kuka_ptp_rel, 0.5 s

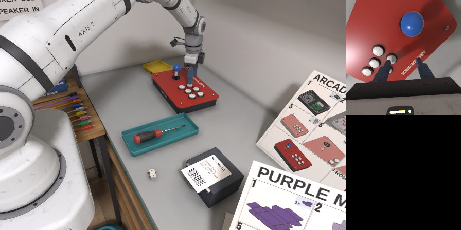R joints -29 63 62 -4 50 80, 692 343 83, 10 0 -99, 74 67 7, 62. Torso joints 570. Base. Camera 184 -346 554, 40 66 -63, 88 -48 6

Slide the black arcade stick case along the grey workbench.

PTP_REL {A1 1.74, A2 8.68, A3 -17.66, A4 -2.61, A5 4.83, A6 -37.23}
GRIP(110.0)
